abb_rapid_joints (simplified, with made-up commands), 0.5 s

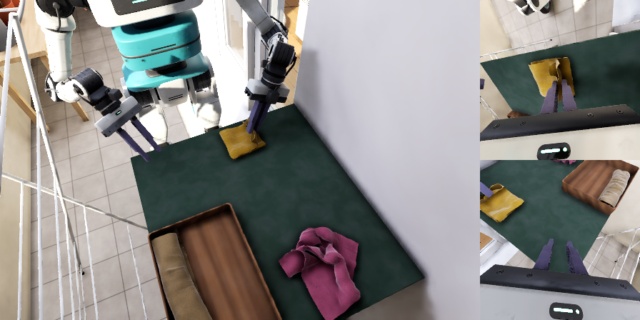R joints -3 24 -14 137 28 -84 4, 414 -143 70, 54 35 -77, 50 -87 -5, 33. L joints 15 33 -13 114 57 -97 -151, 426 189 40, 15 -41 -90, 7 91 -41, 11. Torso joints 378. Base. Camera 1019 -74 784, -54 19 -82, 38 93 -3
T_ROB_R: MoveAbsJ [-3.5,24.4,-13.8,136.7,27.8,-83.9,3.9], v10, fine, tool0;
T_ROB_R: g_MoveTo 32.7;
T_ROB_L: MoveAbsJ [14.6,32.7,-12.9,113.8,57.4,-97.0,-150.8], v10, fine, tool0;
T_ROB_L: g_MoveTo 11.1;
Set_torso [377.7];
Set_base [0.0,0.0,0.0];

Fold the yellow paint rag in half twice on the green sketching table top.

T_ROB_R: MoveAbsJ [-3.6,24.4,-13.8,136.6,27.7,-83.8,3.8], v10, fine, tool0;
T_ROB_L: MoveAbsJ [13.2,34.2,-10.7,110.5,62.4,-94.5,-154.2], v30, fine, tool0;
T_ROB_L: g_MoveTo 26.1;
Set_torso [378.6];
Set_base [-0.2,0.0,0.0];
